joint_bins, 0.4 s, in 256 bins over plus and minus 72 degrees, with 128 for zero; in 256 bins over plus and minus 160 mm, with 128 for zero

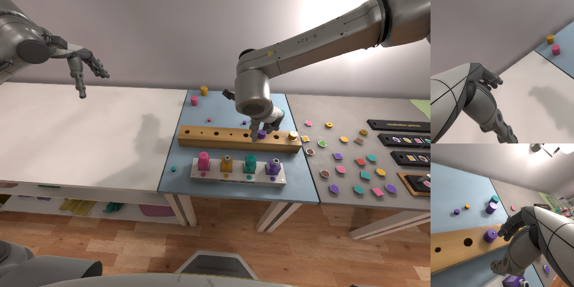R joints 108 43 -105 110 -102 87 -44, 542 -118 112, -1 0 -100, 67 -74 -1, 50, tips 13 18 134, 26 84 136, 7 83 135, -11 43 72. L joints 35 78 -14 118 68 -82 41, 608 441 235, 0 0 -100, -100 0 0, 104, tips 9 10 133, 25 -112 135, 6 -113 135, -11 -113 131. Torso joints 625. Base. Camera 132 9 539, 64 5 -77, 7 -100 0

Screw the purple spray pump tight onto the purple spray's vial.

125 145 125 133 106 92 74 123 128 128 128 128 128 128 128 128 128 128 128 128 128 128 128 128 128 128 128 255 128 128 128 128 128 128 128 128 128 128 128 128 128 128 128 128
